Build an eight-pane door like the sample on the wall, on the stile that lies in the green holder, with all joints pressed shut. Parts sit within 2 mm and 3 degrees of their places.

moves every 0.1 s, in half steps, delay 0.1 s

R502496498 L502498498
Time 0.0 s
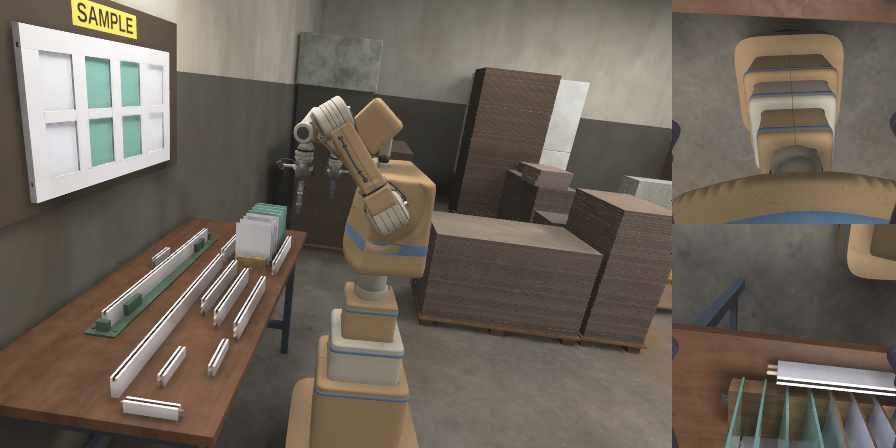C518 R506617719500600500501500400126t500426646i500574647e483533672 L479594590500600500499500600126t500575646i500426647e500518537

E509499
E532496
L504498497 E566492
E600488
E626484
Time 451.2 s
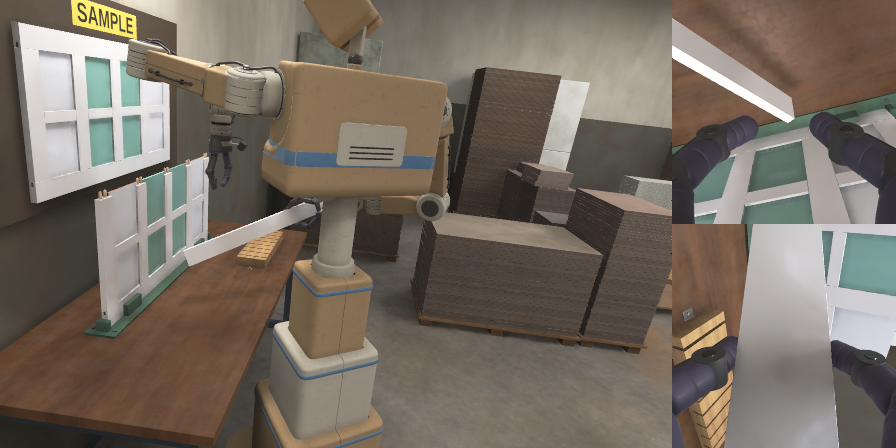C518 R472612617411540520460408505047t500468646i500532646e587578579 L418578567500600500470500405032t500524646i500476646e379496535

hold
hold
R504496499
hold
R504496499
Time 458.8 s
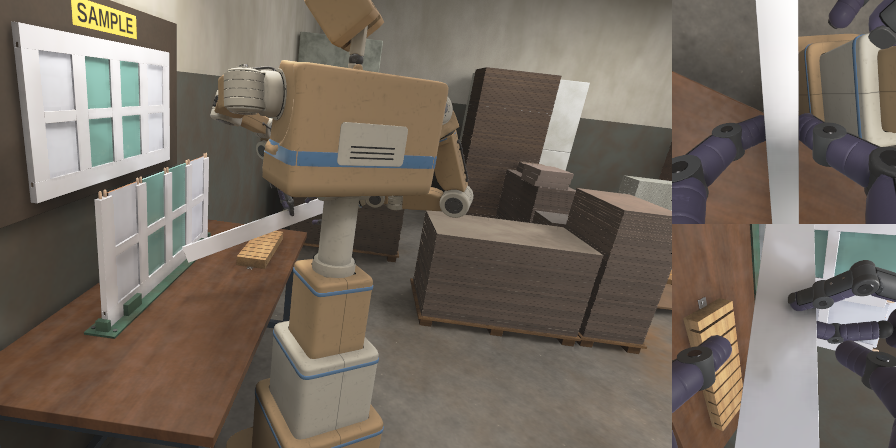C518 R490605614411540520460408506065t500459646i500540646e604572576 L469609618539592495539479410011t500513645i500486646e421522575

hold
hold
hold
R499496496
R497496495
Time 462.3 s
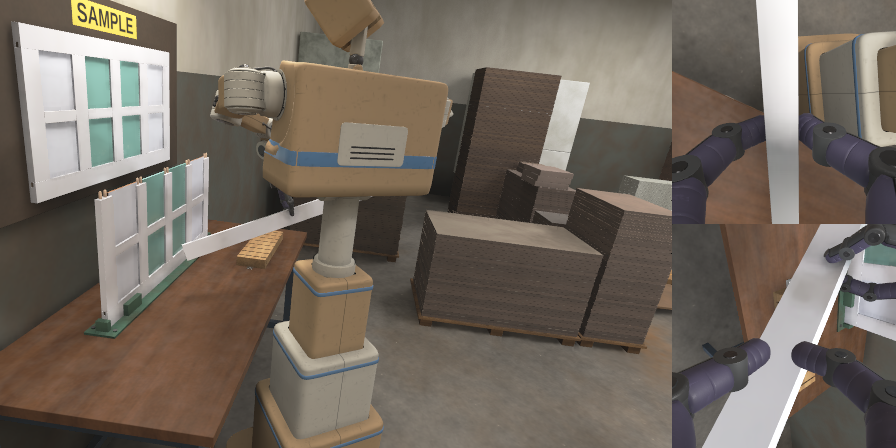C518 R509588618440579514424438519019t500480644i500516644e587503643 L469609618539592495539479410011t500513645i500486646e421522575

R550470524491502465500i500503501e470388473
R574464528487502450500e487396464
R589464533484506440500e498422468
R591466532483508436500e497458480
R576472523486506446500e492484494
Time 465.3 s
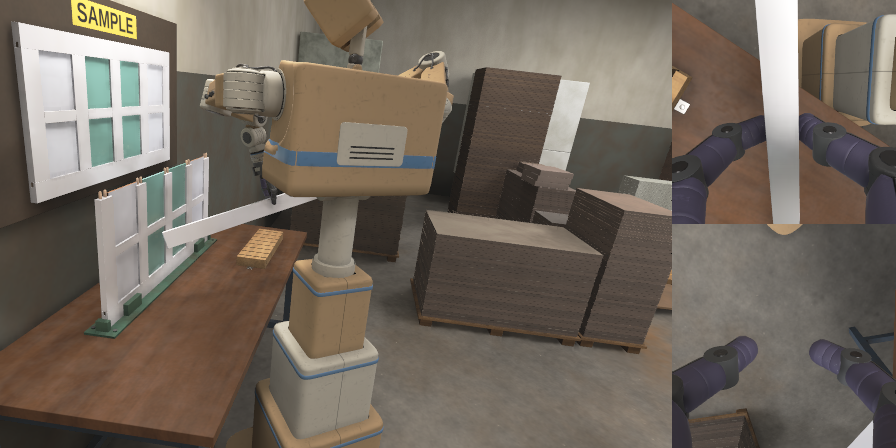C518 R538577630500600499405500530032t500475646i500524647e581473637 L452602621533594497549480415011t500514645i500486646e414516573

hold
hold
B502499501
B506495505
B512489510
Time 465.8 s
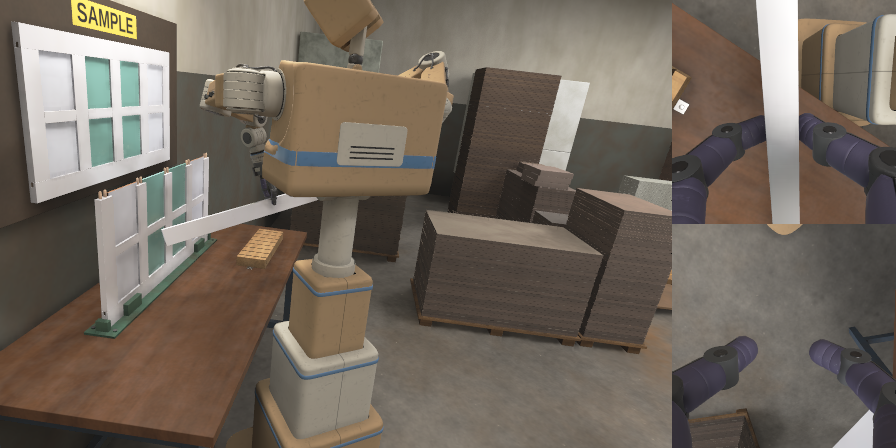C518 R538577630500600499405500530032t500475646i500524647e581473637 L452602621533594498550480415011t500514645i500486646e414516573

B518484516
B524479521
B530475526
B534471529
B537469532
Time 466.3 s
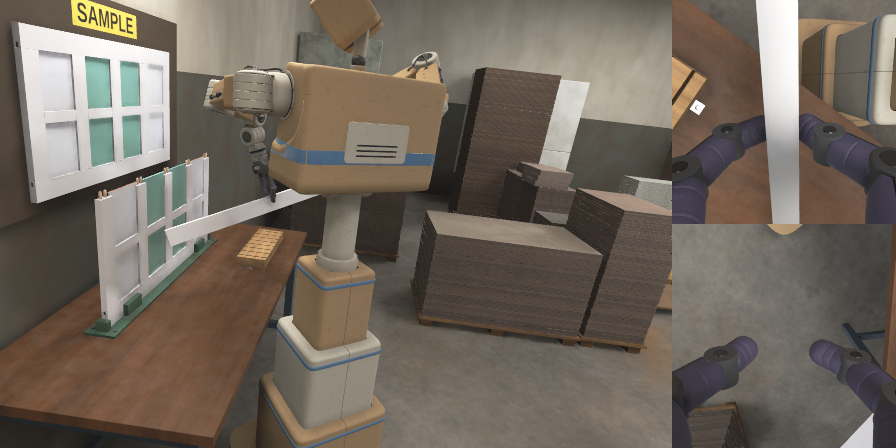C518 R535577645500600499403500524032t500475646i500524647e577474654 L450602630534594500555480419011t500514645i500486646e415516581

B541466535
B544464537
B544464537
B543464537
B541466535
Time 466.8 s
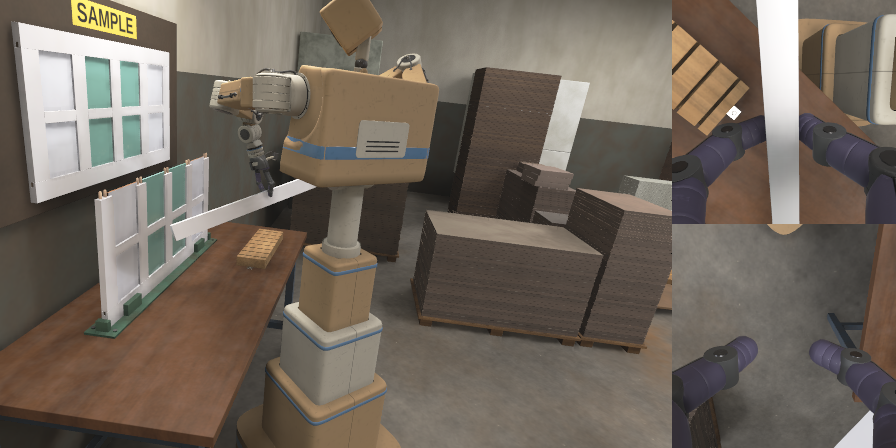C518 R526577674500600499401500512032t500475646i500524647e567473688 L443602649533594504564480426011t500514645i500486646e415516595

B539467534
B537469531
B532473527
B527477523
B522482519
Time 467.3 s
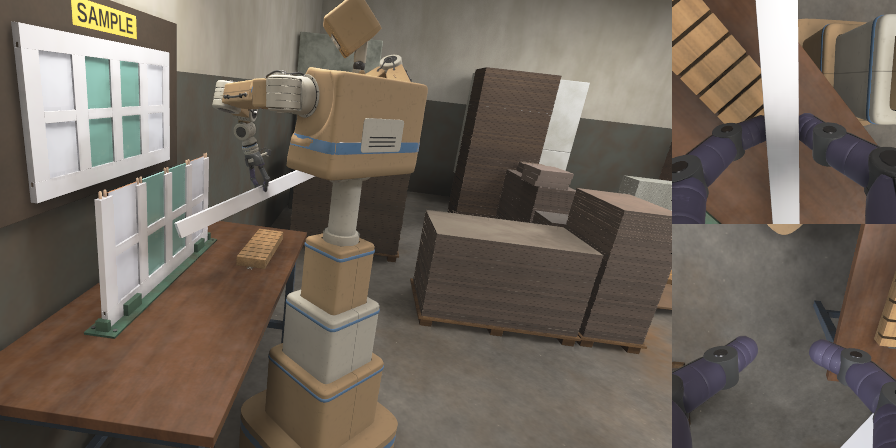C518 R515577700500600499400500500032t500475646i500524647e554473719 L436602666533594508573480434011t500514645i500486646e413516608

B516487514
B510492509
hold
hold
hold
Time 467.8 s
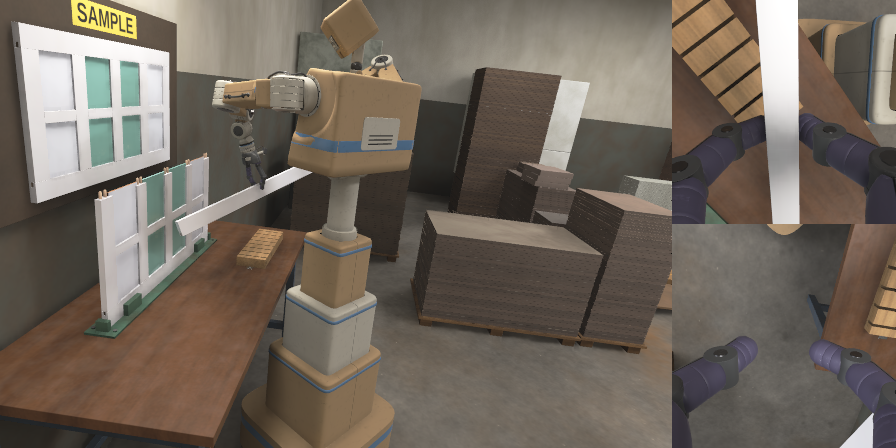C518 R510577710500600499400500495032t500475646i500524647e547473730 L432602671532594509575480437011t500514645i500486646e412516613

hold
hold
L493486489500498500500
L482476478500496502500
L466458459497490506500
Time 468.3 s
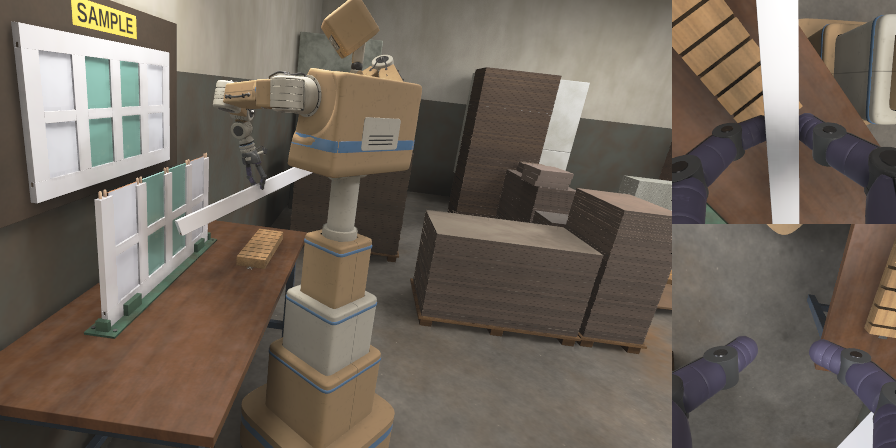C518 R510577710500600499400500496032t500475646i500524647e547473730 L431601671532594509576480438011t500514645i500486646e412515613

L451442443495486508500
L438428430495482508500
L431422421493480507500e458450430
L427416419491480509500e466428433
L427416419491480509500e478416436
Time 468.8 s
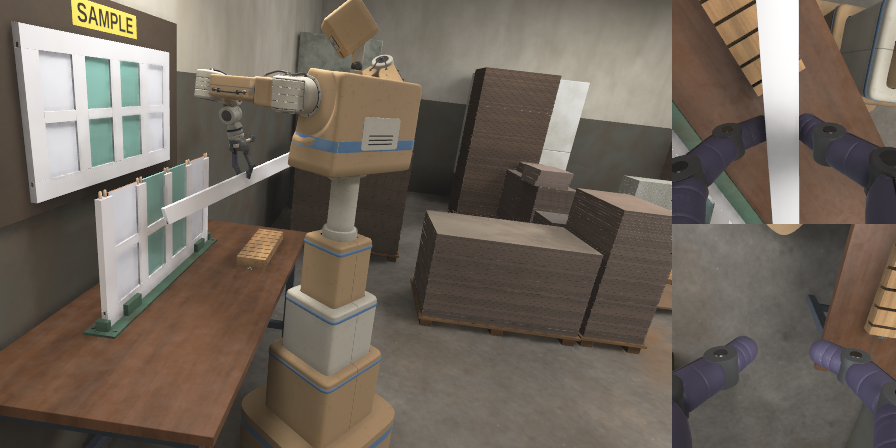C518 R510577709500600499400500495032t500475646i500524647e548474730 L418587656524596510585484449011t500514645i500486646e400507597

L427414419493480509500e488412437
L427416419493478509500e498412438
L427418419491478511500e505422442
L423418418491478511500e511428447
L422422416491478511500e515438451
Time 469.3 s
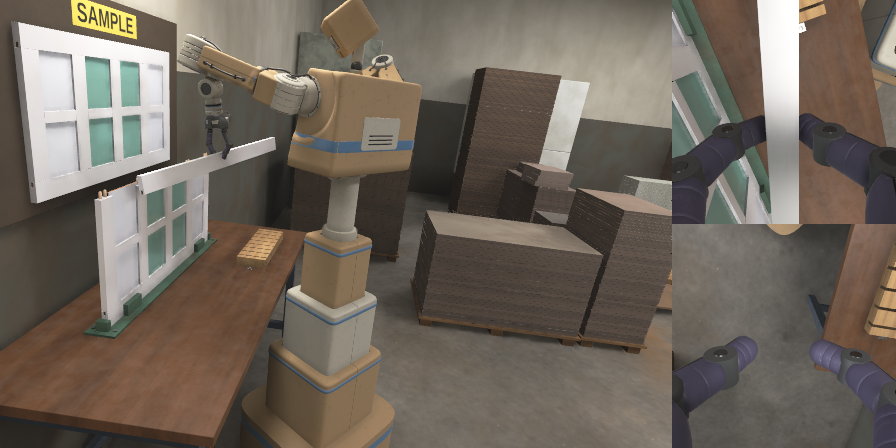C518 R510577709500600499400500495032t500475646i500524647e548473730 L398567636514599507594489467011t500514645i500486646e397486579

L421430418491478511500e518444459
L427450427493480511500e515462473
L432472437493480511500e507482485
L446510455493484507500e496508498
L460536472495488506500e489522507
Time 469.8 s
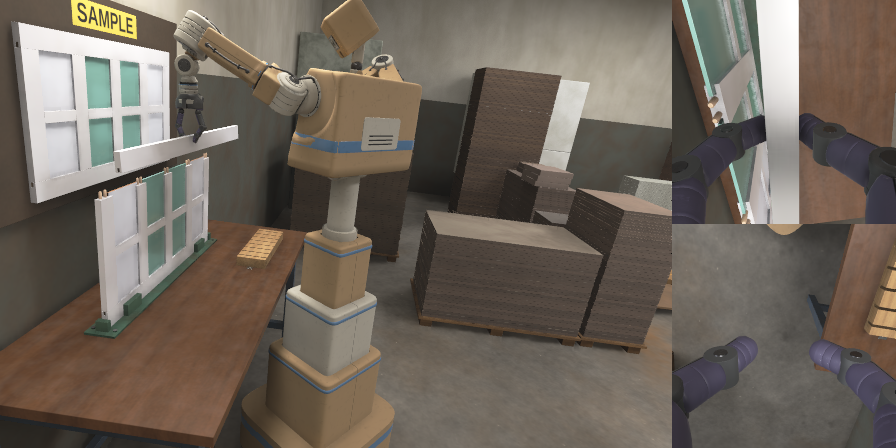C518 R510577709500600499400500495032t500475646i500524647e547474730 L378554617504600503599497485011t500514645i500486646e400474567

L473542485495492506500e489526509
L485530491
L494512495500498504500i500544467
hold
hold
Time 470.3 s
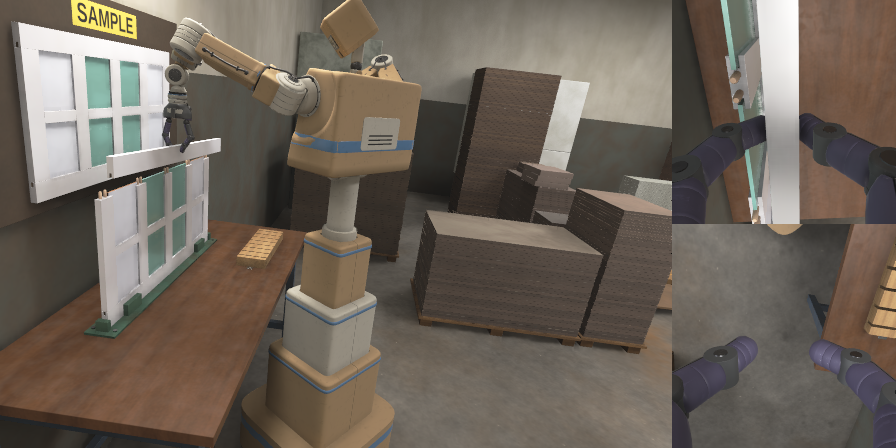C518 R509577709500600499400500495032t500475646i500524647e547473730 L370563613501600500600499492011t500514645i500486646e397479567

hold
hold
hold
L506494501
L506494503
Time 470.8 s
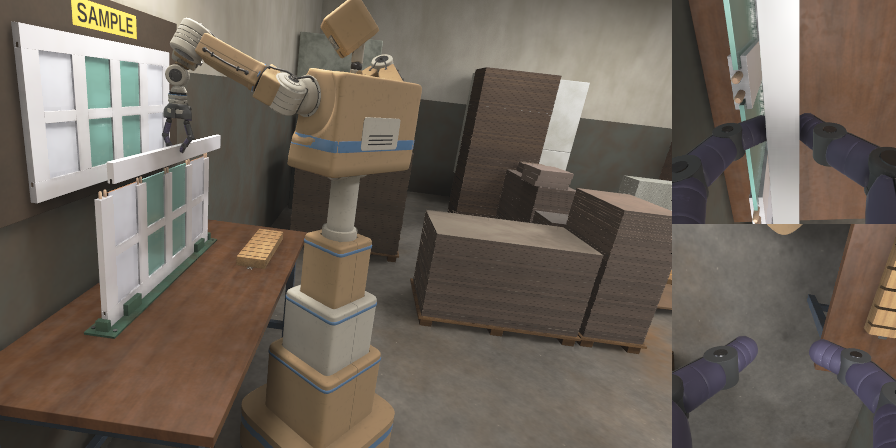C518 R509577709500600499400500495032t500475646i500524647e547473730 L370563613500600500600500492011t500514645i500486646e397479567

hold
hold
hold
L490494499
L474492500
